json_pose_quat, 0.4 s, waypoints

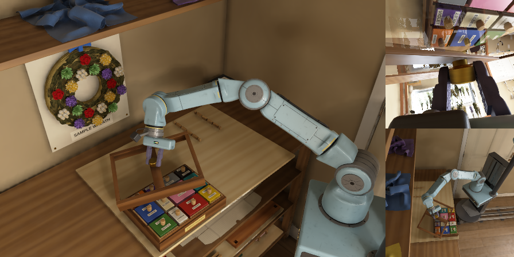R 718 161 183, -7 56 -83, -100 0 8, 29. Camera 243 956 1015, 29 -74 -60, -93 -37 0
{"arm": {"position": [0.718, 0.161, 0.183], "rotation": [0.179, -0.667, 0.684, 0.233], "gripper": 0.029}}

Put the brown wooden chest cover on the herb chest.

{"arm": {"position": [0.661, 0.185, 0.173], "rotation": [0.177, -0.752, 0.548, 0.320], "gripper": 0.000}}
